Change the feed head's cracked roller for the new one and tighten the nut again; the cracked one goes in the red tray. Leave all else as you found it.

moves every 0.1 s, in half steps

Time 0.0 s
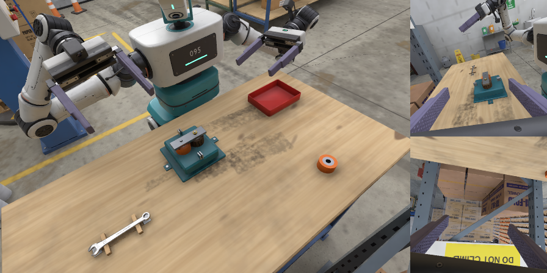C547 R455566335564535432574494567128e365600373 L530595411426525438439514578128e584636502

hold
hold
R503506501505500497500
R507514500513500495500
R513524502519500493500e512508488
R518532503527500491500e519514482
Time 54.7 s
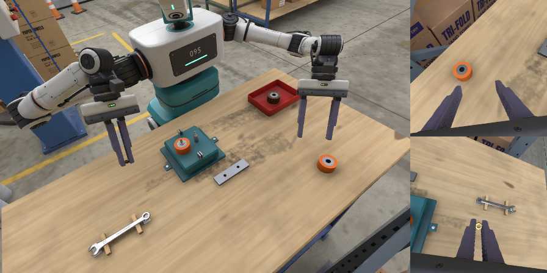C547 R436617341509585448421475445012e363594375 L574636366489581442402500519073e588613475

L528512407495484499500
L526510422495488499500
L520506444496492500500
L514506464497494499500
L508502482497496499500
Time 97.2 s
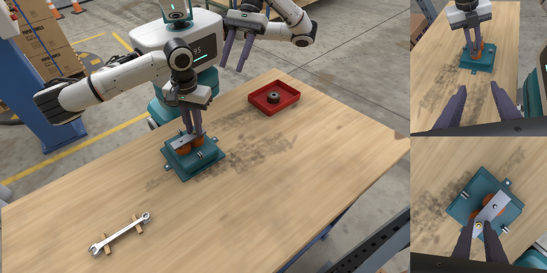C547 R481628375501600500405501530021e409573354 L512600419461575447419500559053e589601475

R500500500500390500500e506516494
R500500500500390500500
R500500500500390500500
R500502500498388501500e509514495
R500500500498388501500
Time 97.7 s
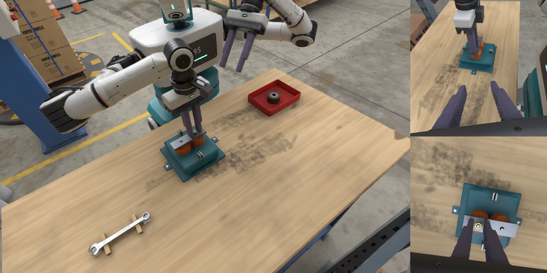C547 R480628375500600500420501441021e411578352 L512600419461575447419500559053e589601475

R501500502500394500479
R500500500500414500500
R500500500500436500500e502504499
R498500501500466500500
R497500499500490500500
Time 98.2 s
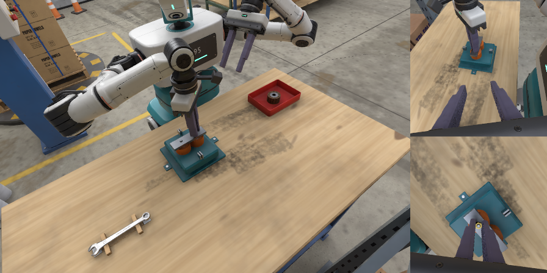C547 R481628375500600501477501403014e412580352 L512600419461575447419500559053e589601475

hold
hold
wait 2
R497500499498516501500
R497500499499536503500
R497500499501568502500
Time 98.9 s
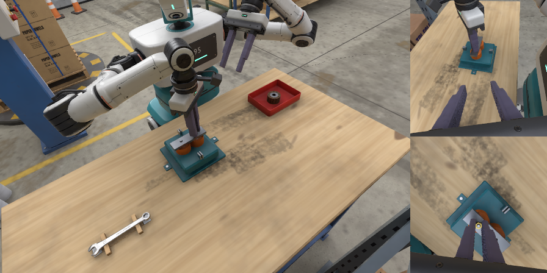C547 R481628375500600501460500408014e412580352 L512600419461575447419500559053e589601475

R500500500500596500500
R500500500500610500500e491482505
R500500500500612500500
R500500500500612500500
R500500500500612500500e492480507
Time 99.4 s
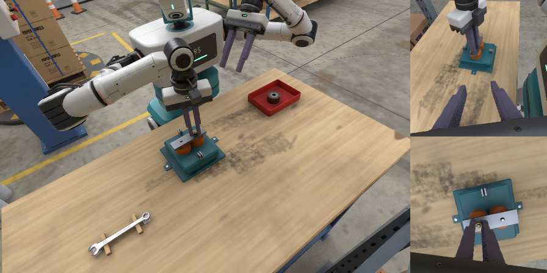C547 R481628375500600500401500487014e410576353 L512600419461575447419500559053e589601475

R500500500500610500500
R500500500500610500500
R500500500500612500500e495480508
R500500500500612500500
R500500500500610500500
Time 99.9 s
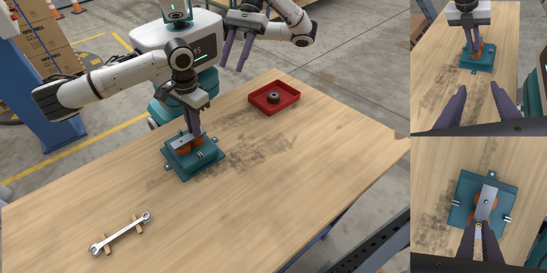C547 R480628375500600500431500573014e409571355 L512600419461575447419500559053e589601475

R502500499500610500500e493480509
R502500499499612498500
R502500499499612498500
R502500499500610500500
R499500498500610500500e497476511
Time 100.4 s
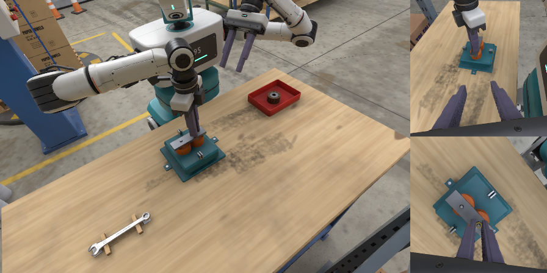C547 R481628375500600500538500592012e408566357 L512600419461575447419500559053e589601475

R499500498500610500500
R499498498500608500500
R499498498500588500500
R500498500498564501500e498484508
R500498500498536501500
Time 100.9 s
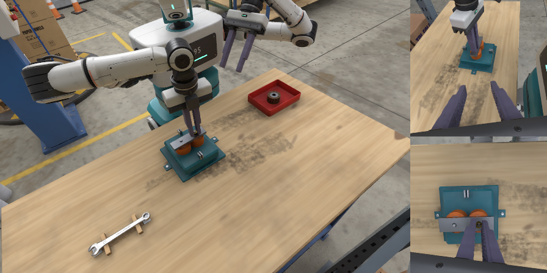C547 R481628375500600500592500538013e407562360 L512600419461575447419500559053e589601475

hold
hold
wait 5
R499496498500524500500
R500496500500544500500
R500498500500534500500
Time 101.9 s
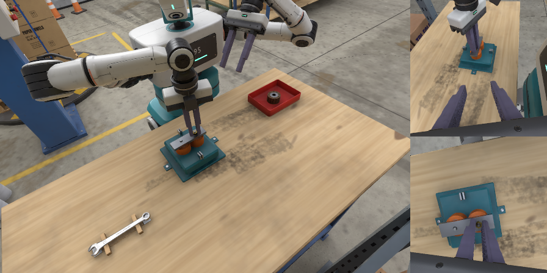C547 R481628375500600500598500521013e407560360 L512600419461575447419500559053e589601475

hold
hold
R500498500500502500511
hold
hold
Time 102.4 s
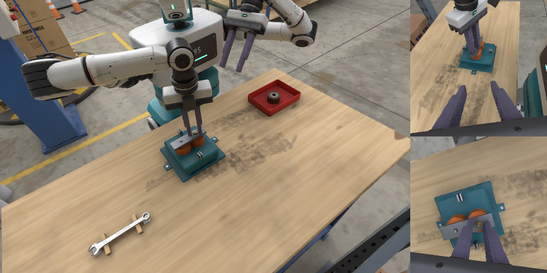C547 R481628375500600500599500516025e407560360 L512600419461575447419500559053e589601475

hold
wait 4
R498502501
hold
hold
hold
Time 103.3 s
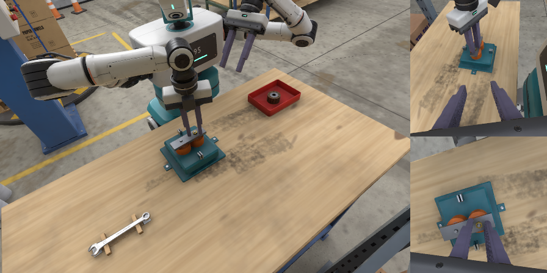C547 R480628375500600500599500516025e407560360 L512600419461575447419500559053e589601475

R500500500500490500500
R500500500500474500500
R500500500500440500500e502508496
R500500500500410500500
R502500499500416500500
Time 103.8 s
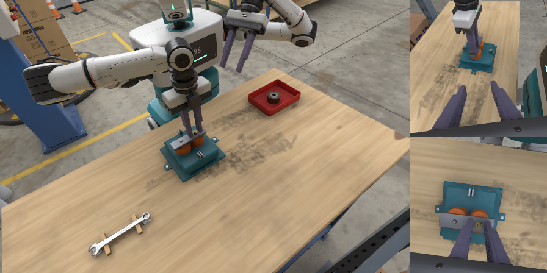C547 R480628375500600500579500561025e407562359 L512600419461575447419500559053e589601475

R500500500500438500500
R500490500500466500500
R499480498500488500500
R495470491500494500500
R488468484500492500500
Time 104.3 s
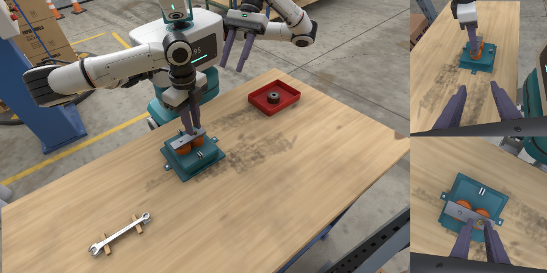C547 R480623374500600499562500579025e407563359 L512600419461575447419500559053e589601475

R476476468500484500500e473502505
R467488452500476500520
R457504439500470500500
R452518431500466500500
R450524427500462500500
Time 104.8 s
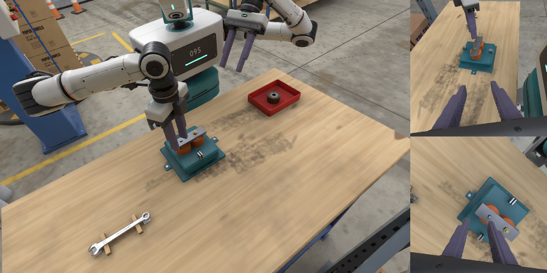C547 R469623359500600500539500592045e396570359 L512600419461575447419500559053e589601475

R448524428498462501500
R449524430498462501500
R450524427498462501500e465528507
R450524427498462501500e468520509
R448524428498462501500
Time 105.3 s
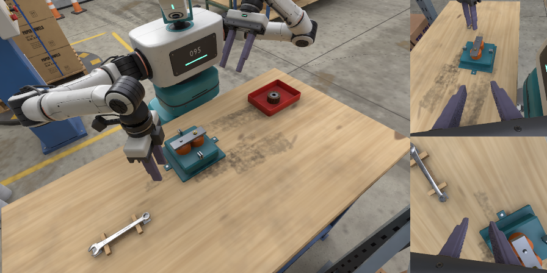C547 R455630339500600500504500600045e385579360 L512600419461575447419500559053e589601475

R449524430500462500500
R450524427500462500500
R450522427498462501500
R448522428498462501500
R450524427498462501500
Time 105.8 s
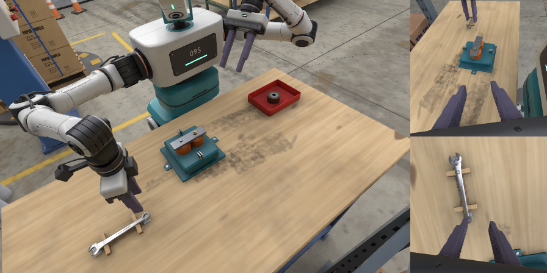C547 R440636320500600501469499595045e380585362 L512600419461575447419500559053e589601475

R451524429498462501500
R455520436498466501500
R463516445498472501500
R475512461498478501500
R484508477498486501500e503496498
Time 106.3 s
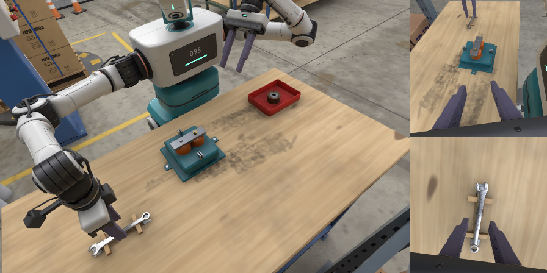C547 R430641305500600501445499584045e381587361 L512600419461575447419500559053e589601475

R491504489e498494504
R498500497
hold
hold
R503504501
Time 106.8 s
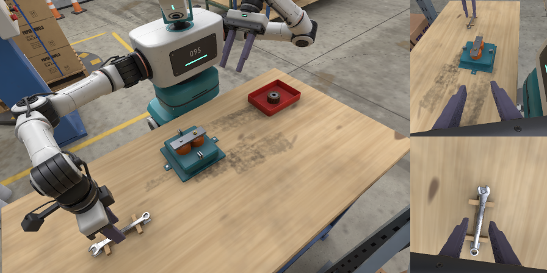C547 R430641305500600500445500583045e381586361 L512600419461575447419500559053e589601475

R503510501
R503520501499498498500
R501528502
R501524502
R500516500
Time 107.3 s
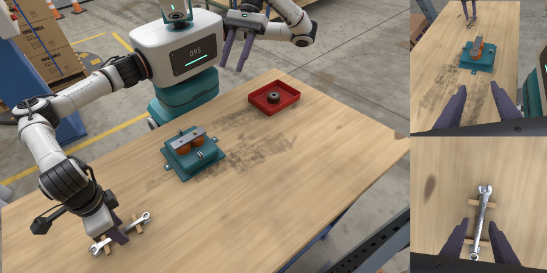C547 R430647305500600499444501583045e381587361 L512600419461575447419500559053e589601475

R500508500
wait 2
R500500500500500500460
R500500500500500500460
R500502500500500500460
hold
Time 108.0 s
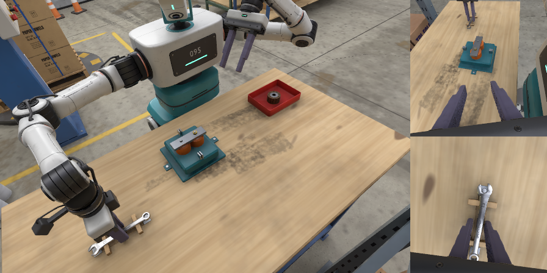C547 R430648305501600499444501583026e380588361 L512600419461575447419500559053e589601475

R500500500500500500475
hold
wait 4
R500494500
R501488502
R502478508501502502500
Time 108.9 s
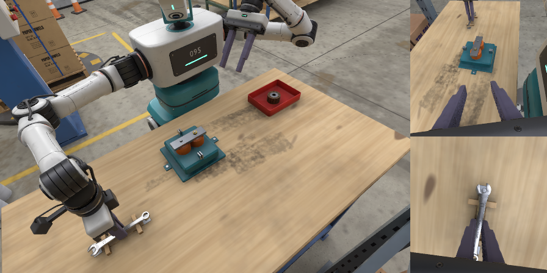C547 R430646305500600500444501583013e380587361 L512600419461575447419500559053e589601475

R507470517501506502500
R516462535501510502500
R524458556501514502500
R531462572500520504500
R537468585500524504500
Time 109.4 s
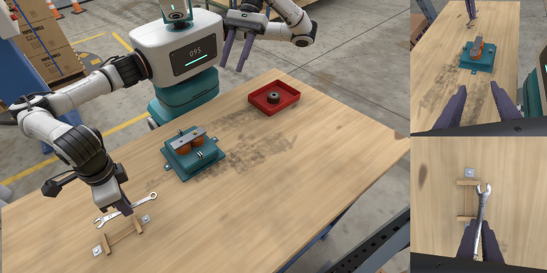C547 R437636319497600499456499590013e379586362 L512600419461575447419500559053e589601475

R540472590502524503500
R540472590502524503500e504484500
R541472589500524504500e512476497
R541472592500526504500e519472496
R541472592502526503500
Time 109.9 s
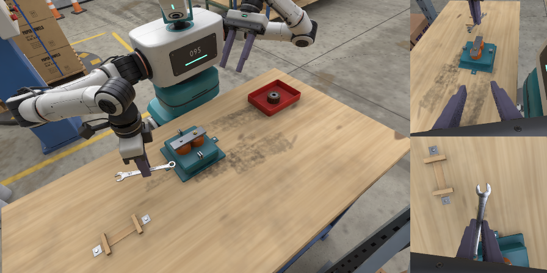C547 R447628344493600499478499598013e381581362 L512600419461575447419500559053e589601475

R541472592502524503500
R541472592500524504500
R541472589500524504500
R540474588500524504500
R537480583500524504500e547452500
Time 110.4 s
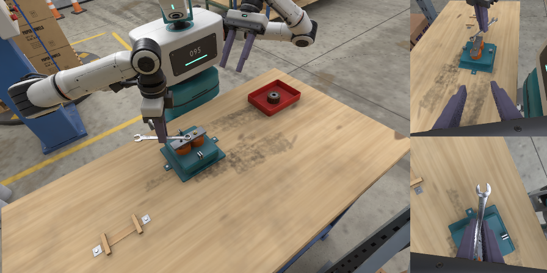C547 R458621368489599500501500600013e391571360 L512600419461575447419500559053e589601475

R531492568499518503500
R522502550501514502500
R515510529
R506514515
R503510505500502500500
